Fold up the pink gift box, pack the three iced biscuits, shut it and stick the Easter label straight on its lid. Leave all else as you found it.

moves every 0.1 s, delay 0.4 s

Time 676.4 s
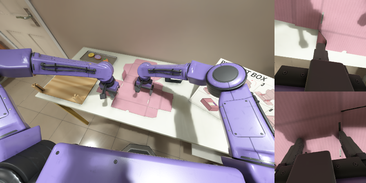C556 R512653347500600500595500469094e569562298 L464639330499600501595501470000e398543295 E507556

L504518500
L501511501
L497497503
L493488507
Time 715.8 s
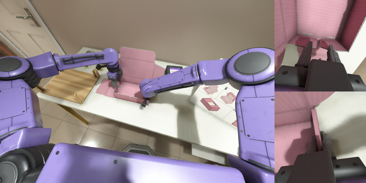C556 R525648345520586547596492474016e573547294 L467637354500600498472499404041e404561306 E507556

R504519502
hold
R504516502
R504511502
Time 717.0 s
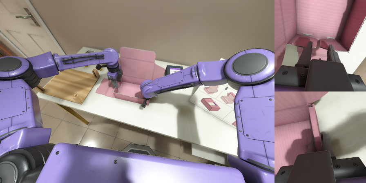C556 R525650344517587546596495473015e574548294 L468637354500600498472498404040e404561305 E507556

R502503502501500499493
hold
hold
R502501502501501499500 L498502499
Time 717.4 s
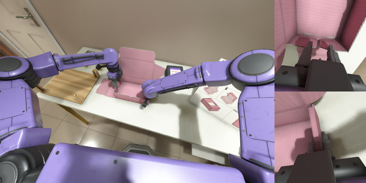C556 R524650344513587547596500473013e576548293 L467637354500600498472498404040e404561305 E507556

L498494498499498501505
L494490495499492501500
L490489491500485500504e489494492
L486491489500479500500e483495488
L485495489501477500497
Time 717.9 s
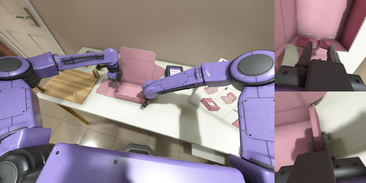C556 R524650344512587547596501474013e577549293 L467637354500600498472498404041e404561305 E507556

R502500498 L484498493501477500500
R503499495 L484502496500478500494
R507499489 L483505500500478500500
R510499484 L482508503500478501495
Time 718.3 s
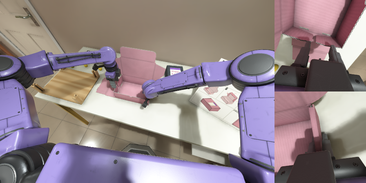C556 R525650344513587548596500473013e576548293 L464633351500600497487497401049e400558302 E507556

R512500480 L482509504500477501500
R512500480 L482509505500477501494e493504495
R509503485 L483509505500478500500
R505506491 L482510504501478500495
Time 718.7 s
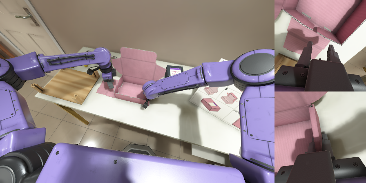C556 R526650343513587548596500473013e577547292 L459633349500600498514498401040e396557298 E507556

R502506496 L482510504501478500500
L482509505501478501494
L482509505500478501500
L483509505500478501495
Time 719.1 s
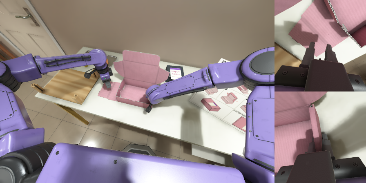C556 R530650336513587548596500473013e580545290 L452636351500600498541498409029e393558297 E507556

L482509505500477500500
L482509505501477500496e494506496
L482509505501478500500
L482509505501478500500
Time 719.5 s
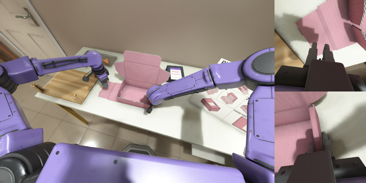C556 R530650335513587547596500473013e581545290 L446640352500600499564499423018e392558295 E507556

L482510505500478501500
L483509505500478501491
L486507504500482500500
L489505503501486500500
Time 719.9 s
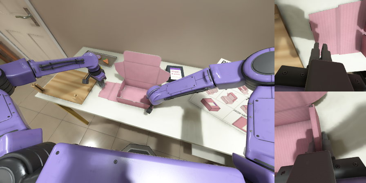C556 R530650335513587547596500473013e581545290 L440643354500600500583500444009e389559293 E507556

L494503502500492500500
hold
hold
hold
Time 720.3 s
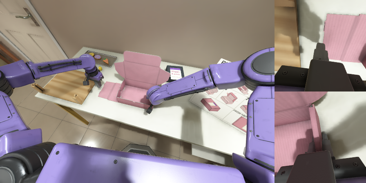C556 R530651335513587547596500473013e581545290 L434646356500600500595500467000e389560293 E507556

hold
hold
L500500500
L500500499
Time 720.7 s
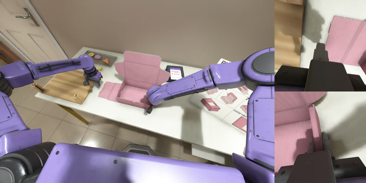C556 R530651335513587547596500473013e581545290 L432647356500600500597500474000e388560292 E507556

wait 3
L501505502
L501511503
L501518504500501500500
L502521504
L503517503
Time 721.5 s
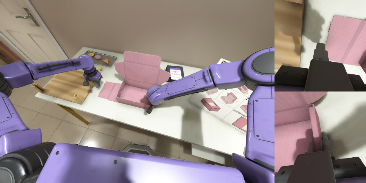C556 R530651335513587547596500473013e581545290 L432647356500600500597500474000e388560292 E507556

L505511500e502506503
L507504499
L508502498
L507501499
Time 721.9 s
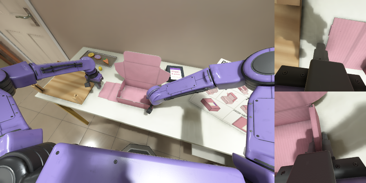C556 R530651335513587547596500473013e581545290 L432652357500600500596500473000e390561294 E507556

L505499499
L503495499
L503491499
L505485499
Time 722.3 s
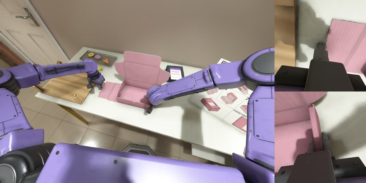C556 R530651335513587547596500473013e581545291 L434654357500600500596501473000e391562295 E507556

L507480499
L510475498
R500504502 L514473497
L520474495e501492499
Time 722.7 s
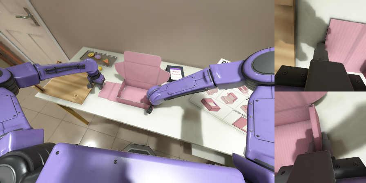C556 R531650335513587547596500473013e581545290 L435653356499600500596501473000e391561295 E507556

L525476494e504491501
L531482492e508492505
L534487491
L537496491
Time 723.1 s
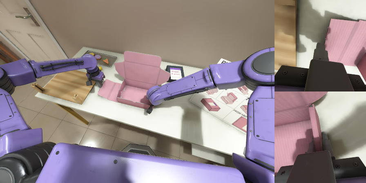C556 R531651335513587547596500473013e581545290 L437645356499600500596501473000e390558294 E507556

L535502491
L528505493
L518504495
L503496500
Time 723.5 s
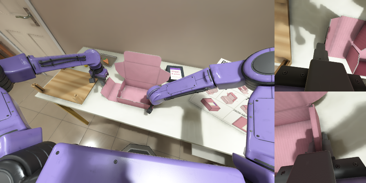C556 R531650335513587547596500473013e581545291 L446637353499600500596501473000e393555295 E507556

L487487504
L467486510500500498500e479504484
L453494513499500495500e472513480
L448511515497500491500e471523480
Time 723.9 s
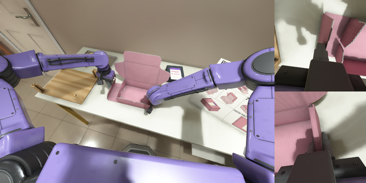C556 R530650335513587547596500473013e581545290 L456638350499600500596501473000e398553299 E507556

L453523513496500488500
L469521509498500490500
L485512504499500495500
hold
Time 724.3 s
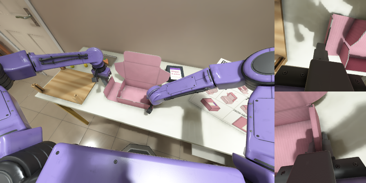C556 R530651335513587547596500473013e581545291 L447634353502600500596499473000e392554295 E507556

hold
hold
L506520500499500495500
L511536498498500491500
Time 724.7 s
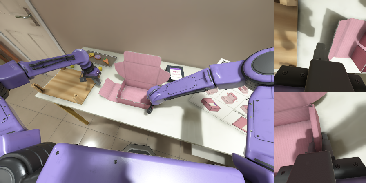C556 R531651335513587547596500473013e581545290 L435640356513599497595486473000e386560290 E507556

L515536496497500489500
L515517497497500489500
L516500497497500487500
L518492496496499484500
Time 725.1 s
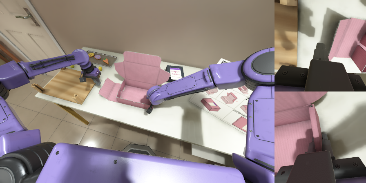C556 R530651335513587547596500473013e581545290 L435641356514599496595485473000e386561290 E507556

L523487494496500484500
L527482493496500485526
L526479494496500487500
L522478495496500488540
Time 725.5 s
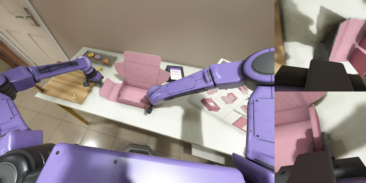C556 R530651335513587547596500473013e581545290 L440650355528596492592471474000e387565292 E507556

L521480495497500491528e498502498
L525482494499500494513
L531486492499500496500
L536489490499500497496
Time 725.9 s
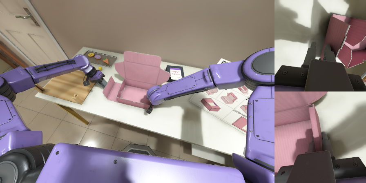C556 R530651335513587547596500473013e581545290 L449644352545589488585454476026e386566291 E507556

L539492490499500499500
L539496490500500501496
L538498491501500503500
L535501491502500506500e516493514
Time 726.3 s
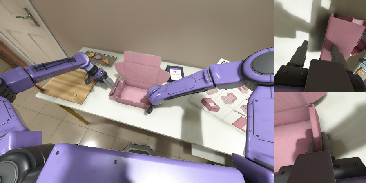C556 R530651335513587547596500473013e581545290 L457638350552584486581446477062e386566291 E507556

L527504493503500511500
L518507495504501516503
L508509499505500519500
L502510501506500518500
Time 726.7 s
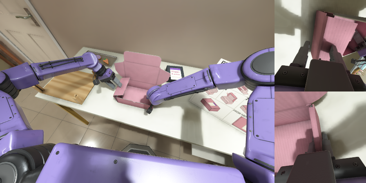C556 R530651335513587547596500473013e581545291 L470636346552584486581446478054e389563294 E507556

L501510503510498514497
L502510505514497510489
L501512507518496508500e505489500
L499514509521496506490
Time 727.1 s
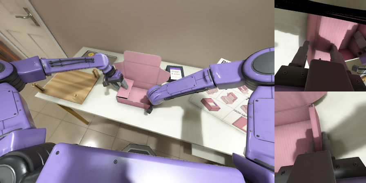C556 R530650335513587547596500473013e581545290 L478637344538592489589461475057e397558299 E507556

L498517510522497506490
L499518509521498505496
L499514508518498505500
L499509507515499504495
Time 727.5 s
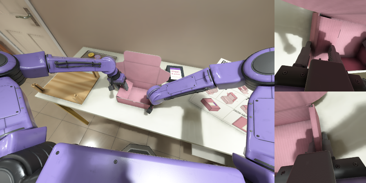C556 R530650335513587547596500473013e581545291 L478640346524597505594478474046e401552301 E507556

L499505506513499504497e505501504
L498504506512500504490
L495504506511500505500
L492505506510500505490
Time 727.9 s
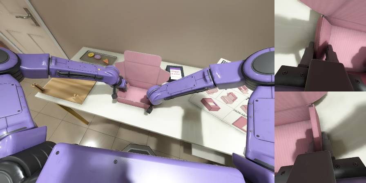C556 R530650335513587547596500472013e581545291 L477645348516594530596492473033e404550302 E507556

L491507505508499507490
L493508504505499508492
L494509504503499508500
L495510503501499506497
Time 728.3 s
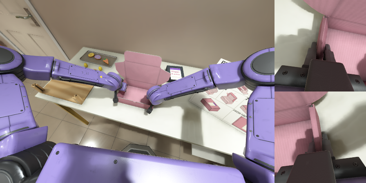C556 R531651335514588546596500472013e581545291 L477647350512589544596500473021e405550303 E507556

L496512503501499504500
L496513503
L496515503501499503506
L496518502500499503500
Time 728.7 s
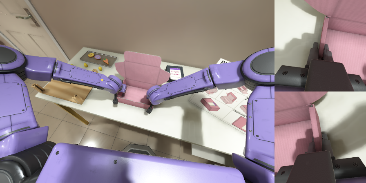C556 R530651336513588546596500472013e581545291 L475647351508586550596507473014e406550304 E507556

L496520502
L496520502
L496519502
L496519502
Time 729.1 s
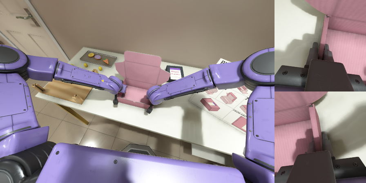C556 R531651336513588547596500472013e581545291 L475648351507586551596508472016e407551304 E507556

L496519502
hold
hold
L497516503
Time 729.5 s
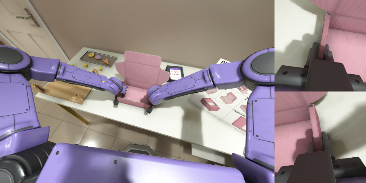C556 R531651336513587547596500472013e581545292 L475650352507586550596508473016e407552305 E507556

L497511503
L497506503502500502510
L498501503501500499506
L499497502500500496500
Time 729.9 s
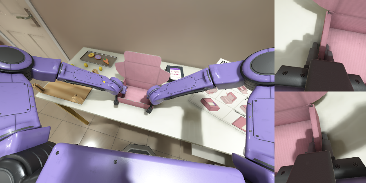C556 R531651336513587547596500472013e581545292 L475651352507587549596508473016e408552306 E507556

L500496502
hold
hold
hold
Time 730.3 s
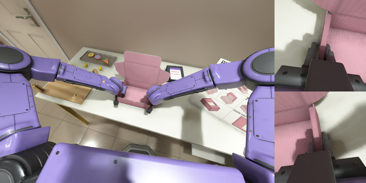C556 R530651335513588547596500472013e581545291 L474651351507587549596507473022e407551305 E507556

hold
hold
hold
hold
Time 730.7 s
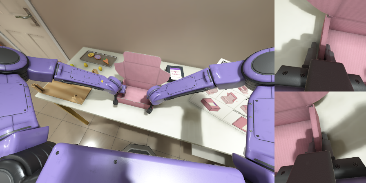C556 R530651335513587547596500473013e581545290 L475650351510587549596504473022e406551303 E507556

R500499504502500500511 L501499500499499498503
R500493505501499500500 L501496499498499496500
R499484501496499501500e508493494 L500487495494499498500
R497474495490499502500e514488490 L499478491488499501500e497482491
R497464489484500504500e519484486 L498465488483499504500e501475489
R497458487480500505500e520485485 L498459487480499505500e502475489
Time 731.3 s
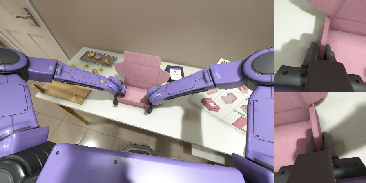C556 R530650335513587547596501473024e581545290 L475650351510587549597503474025e406551303 E507556

R497461489478500506500e519492488 L498460489478500506500e505479493
R497469492477500506500e515501494 L499469492477500506500e510487500
R498481497477500506500e509509501 L500481496476501506500
R499491500478500505476e504514505 L501491499478500505475
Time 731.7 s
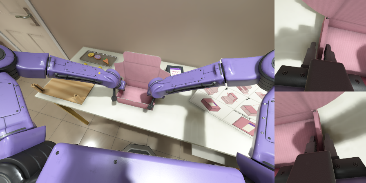C556 R530641333510593536597500474024e585541287 L474641348509593536597501475025e404546300 E507556

R499500500485500504500 L501499500485500503500
R499505500492500501500 L500506500493500502500
R499510499497500497500 L500510499499500504500
R499513499499500493500 L500514499502500507500
